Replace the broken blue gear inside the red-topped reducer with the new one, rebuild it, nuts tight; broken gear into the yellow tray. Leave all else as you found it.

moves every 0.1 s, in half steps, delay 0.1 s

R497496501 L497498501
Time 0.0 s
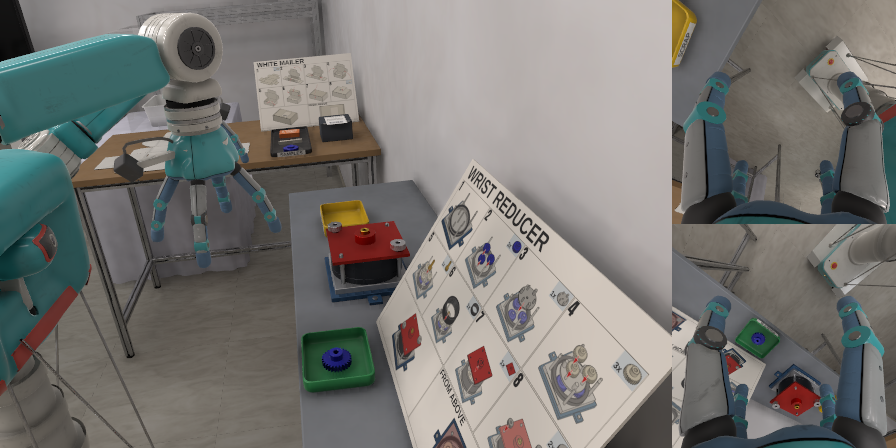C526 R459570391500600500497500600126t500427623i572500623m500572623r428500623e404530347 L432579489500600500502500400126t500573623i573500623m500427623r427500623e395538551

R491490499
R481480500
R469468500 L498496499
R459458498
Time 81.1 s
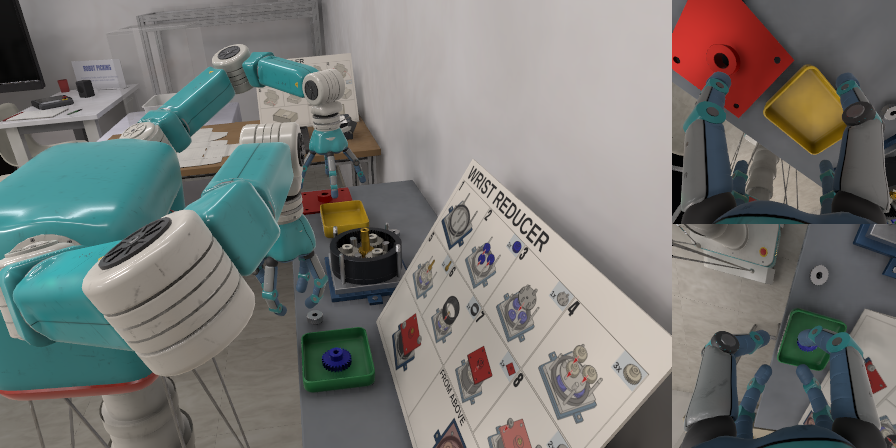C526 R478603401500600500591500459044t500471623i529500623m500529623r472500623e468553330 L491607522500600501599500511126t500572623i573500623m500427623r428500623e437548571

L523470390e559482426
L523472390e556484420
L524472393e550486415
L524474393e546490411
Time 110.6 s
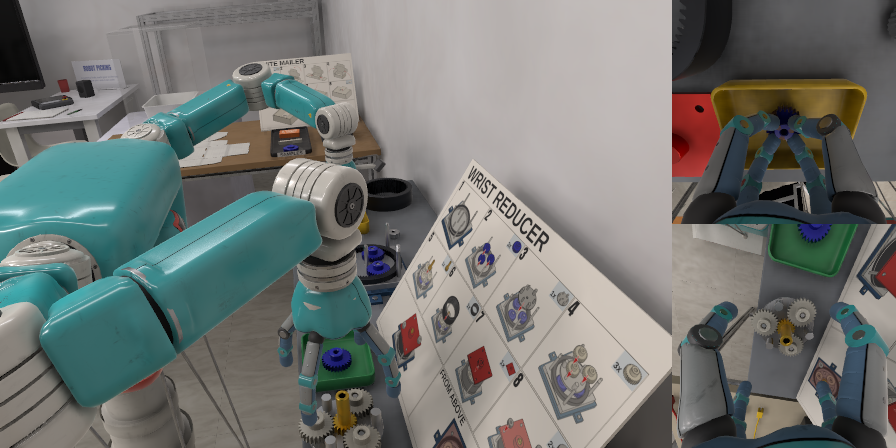C526 R494603362500600500590500457113t500437624i563500624m500563624r437500624e445557310 L496624515500600500577500437017t500515623i515500623m500485623r485500622e447559568

R498502527500504500500t500507500i489500500m500489500r510500500 Lt500503500i503500500m500497500r497500500
R497502531500506500500t500504500i489500500m500489500r511500500 Lt500504500i504500500m500496500r496500500
R496504537500508500500t500504500i489500500m500489500r511500500e522496514 Lt500504500i505500500m500494500r495500500
R494506544500508500500t500505500i489500500m500489500r511500500 L500486500t500503500r495500500
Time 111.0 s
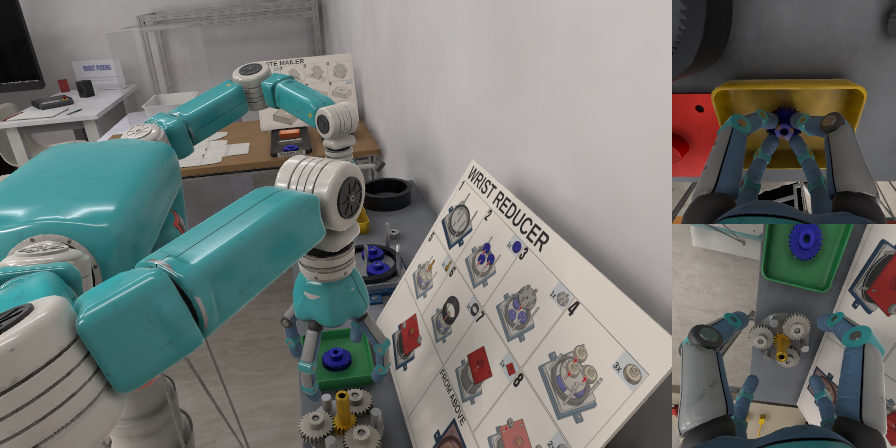C526 R494604369500600500588500453090t500447624i550500623m500550623r450500624e449558312 L496624515500600500577500437024t500519623i518500623m500482623r482500623e447559568

R494508548500510500500t500507500i488500500m500489500r511500500 L500466500t500502500i503500500
R496510549500510500500t500508500i488500500m500488500r512500500 L506446509m500498500
R496510549500510500500t500509500i488500500m500488500r512500500 L517434522
R496512549500508500500t500509500i487500500m500487500r513500500 L530434539
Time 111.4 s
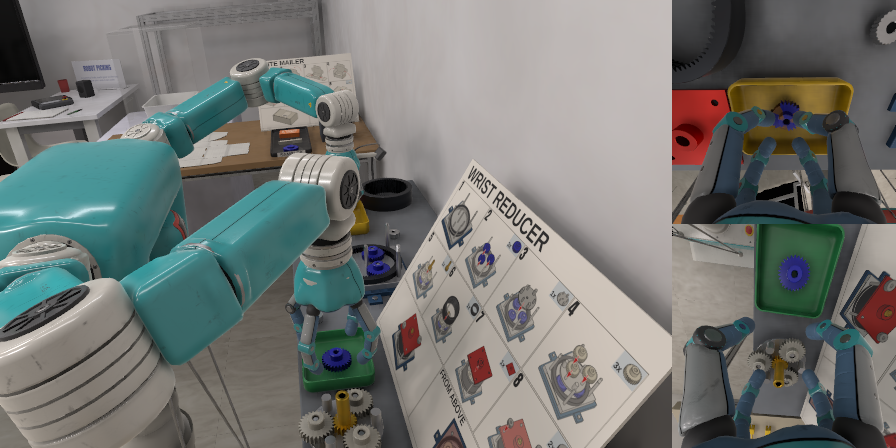C526 R493607379500600500585500447069t500455624i536500624m500537624r463500624e456558316 L497616517500600500577500436030t500522623i522500623m500478623r478500623e446557568

R495516546500508500500t500512500i487500500m500487500r513500500 L542440554
R496516545500508500500t500512499i494500499m500494499r507500499 L542454554
R495516542500508500500t500513499i495500499m500494499r506500499 L533466542
R497514536500508500500t500506500i497500499m500497499 L519478526
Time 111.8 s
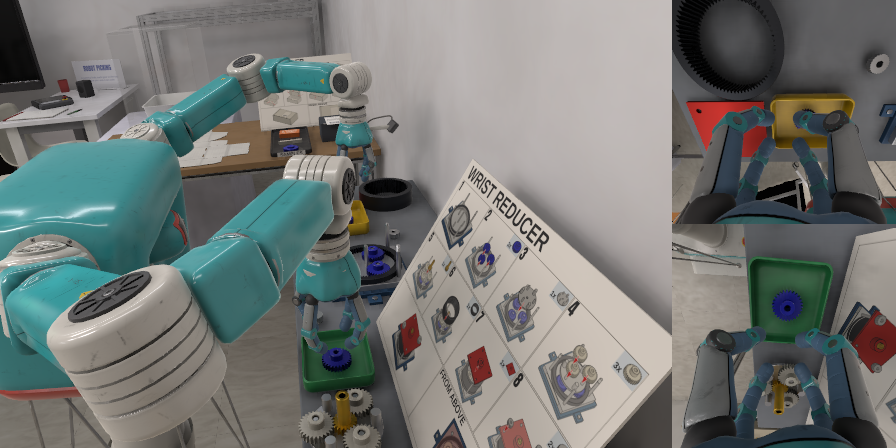C526 R493611390500600500581500441041t500470623i524500623m500525623r475500623e465560324 L506604528500600500577500437031t500522623i522500623m500478623r478500623e445554567

R497510528501506498500t500508497i484500494m500484494r516500494 L507490511
R495508523503504499500t500502500i499500500m500499500r501500500
R496508521502504501500t500506499i493500498m500493498r507500498
R498506515500504500500t500516494i482500490m500482490r519500490
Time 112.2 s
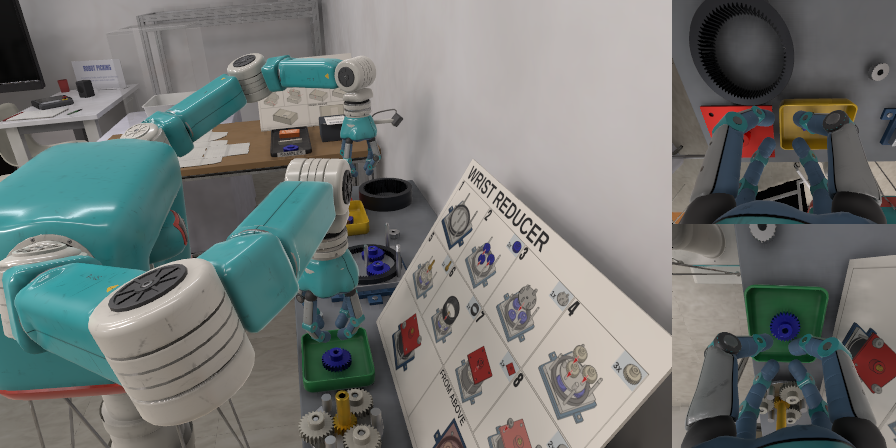C526 R492614396500600500578500438028t500476622i518500621m500518621r482500621e469561328 L507603530500600500577500436031t500522623i522500623m500478623r478500623e445554567

Rt500501500i503500501m500503501r497500501
R497498501t500497503i509500504m500509504r491500504 L498496499
Rt500493504r486500506
Rt500497502
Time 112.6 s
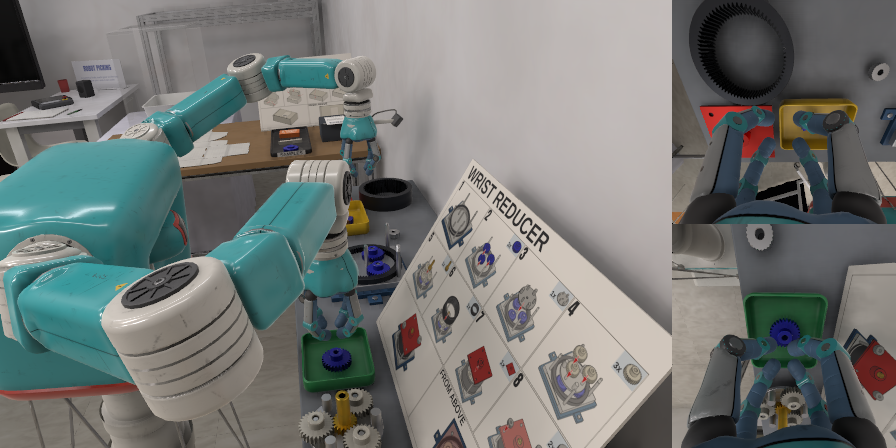C526 R492614397500600500578500437025t500479623i517500622m500517622r483500622e470561328 L507603530500600500577500436031t500522623i522500623m500478623r478500623e445554567

R500508500e500500500
R500526500e503508502
R497538501i501500500r499500500e504514500
R497540501
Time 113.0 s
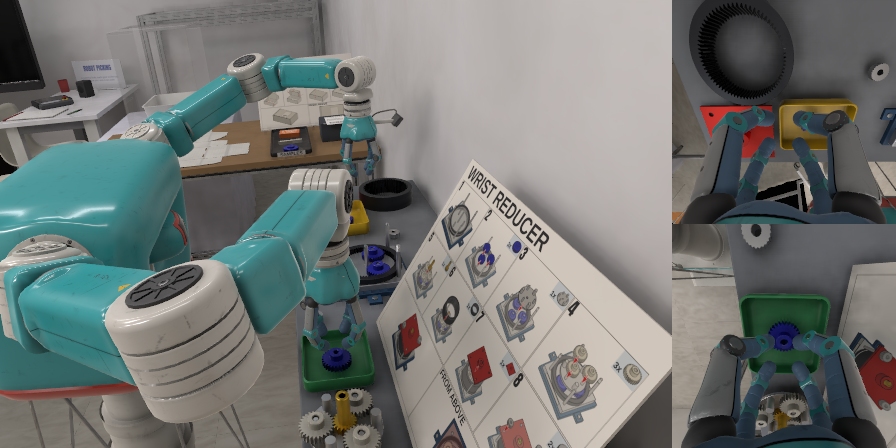C526 R492619397500600500578500437031t500478623i522500623m500522623r478500623e470563328 L507603530500600500577500436031t500522623i522500623m500478623r478500623e445554567

R498530499
hold
R497500501
hold
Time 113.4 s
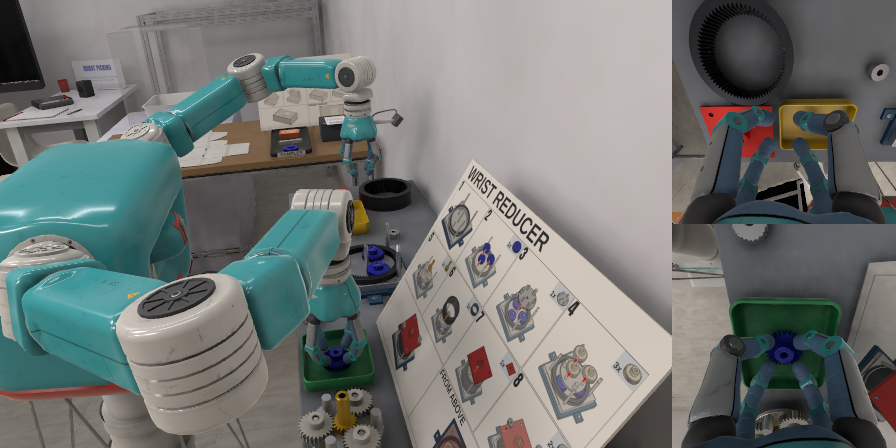C526 R492624397500600500578500437031t500478623i522500623m500522623r478500623e471565328 L507603530500600500577500436031t500522623i522500623m500478623r478500623e445554567

hold
Rt500506500i495500500m500495500r505500500
hold
Rt500506500i495500500m500494500r505500500
Rt500505500i494500500m500494500r505500500
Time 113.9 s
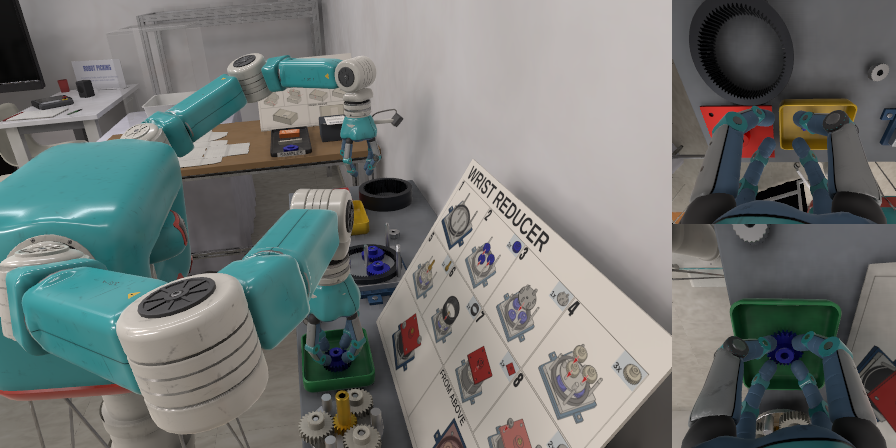C526 R492624397500600500578500437024t500482624i519500623m500519623r481500623e471565328 L507603530500600500577500436031t500522623i522500623m500478623r478500623e445554567

Rt500502499i498500499m500498499r502500499
Rt500505498i493500497m500493497r507500497
Rt500508496i489500494m500488494r511500495
Rt500508496m500488494
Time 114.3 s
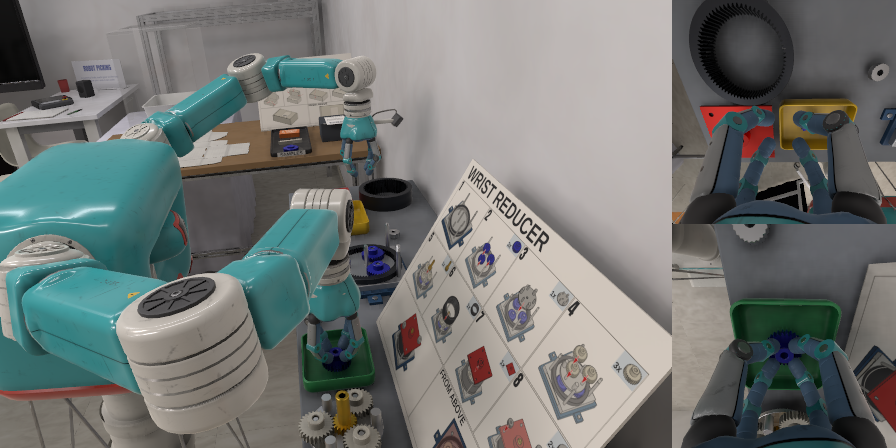C526 R492624397500600500578500437017t500485623i516500623m500516623r484500623e471565328 L507603530500600500577500437031t500522623i522500623m500478623r478500623e445554567

R498484499
R500462500
R501442514
R501432536
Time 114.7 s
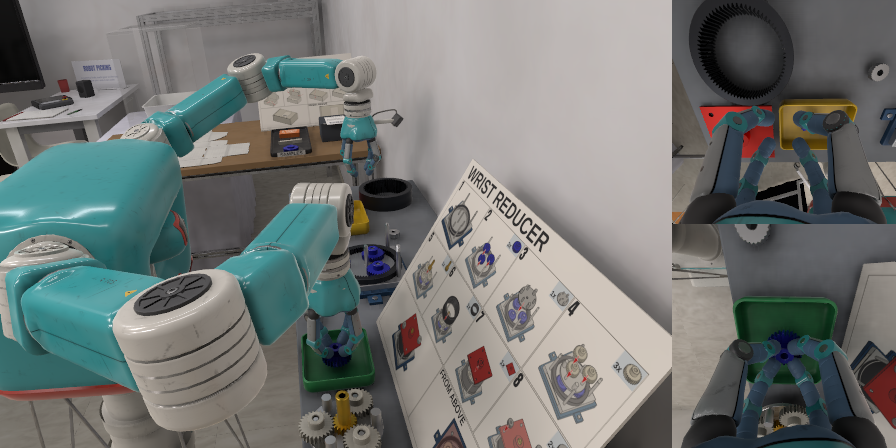C526 R492620397500600500578500437015t500486623i515500622m500515623r486500622e470563328 L507603530500600500577500436031t500522623i522500623m500478623r478500623e445554567

R505436564
R508446587
R508454601e544474593
R509456604
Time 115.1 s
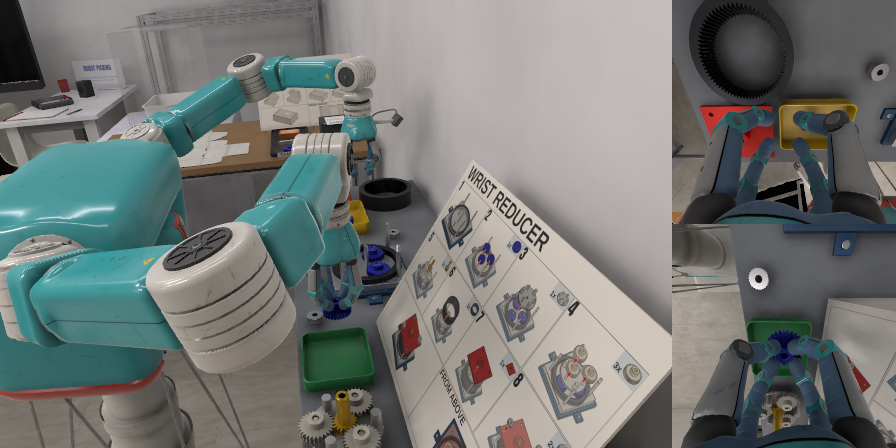C526 R494606412500600500578500437015t500486623i515500622m500515623r486500622e479557345 L507603530500600500577500437031t500522623i522500623m500478623r478500623e445554567

R509458604500500500500
R509460604
R508470606
R508486608
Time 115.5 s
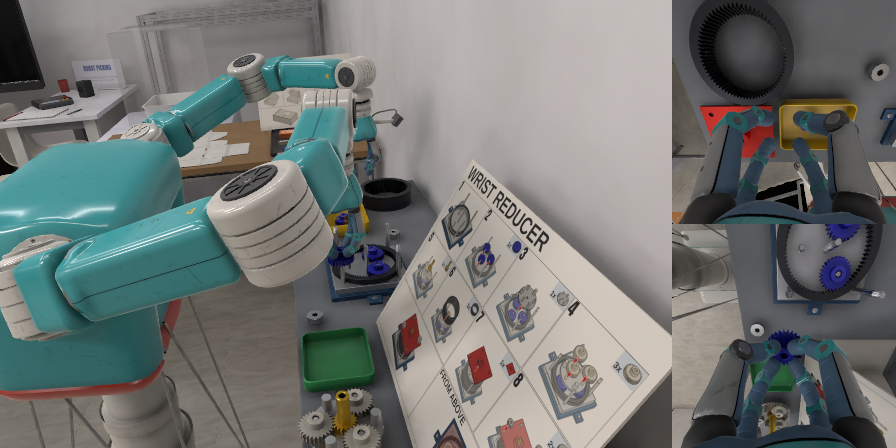C526 R496599432500600500578500437015t500486623i515500622m500515623r486500622e483553362 L507603530500600500577500436031t500522623i522500623m500478623r478500623e445554567

R508516599
R506550579
R505566550
R501558522
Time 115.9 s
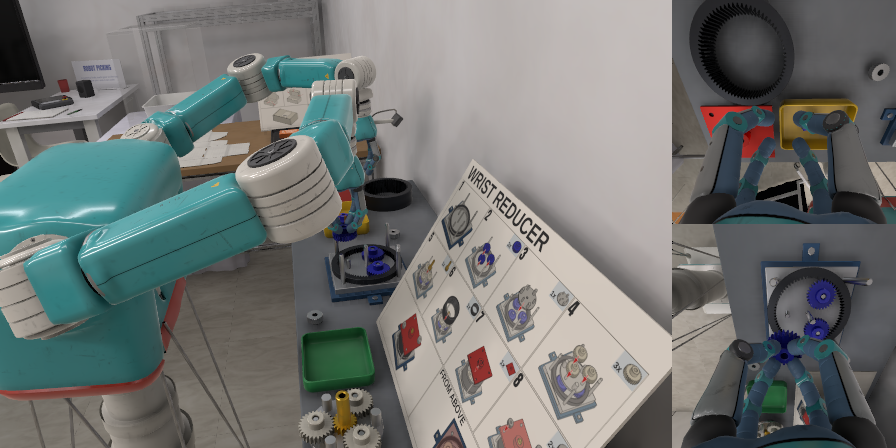C526 R498602453500600500578500437015t500486623i515500622m500515623r486500622e485555383 L507603530500600500577500437031t500522623i522500623m500478623r478500623e445554567

R499538506
R497516501
hold
hold
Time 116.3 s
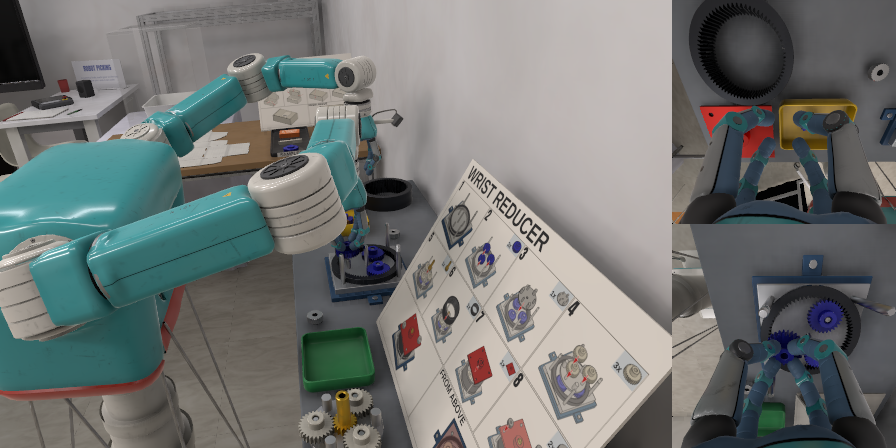C526 R498612456500600500578500437015t500486623i515500622m500515623r486500622e487560385 L507603530500600500577500436031t500522623i522500623m500478623r478500623e445554567

hold
R499508497e500498500
R499520497
R498524499i491500496r509500495
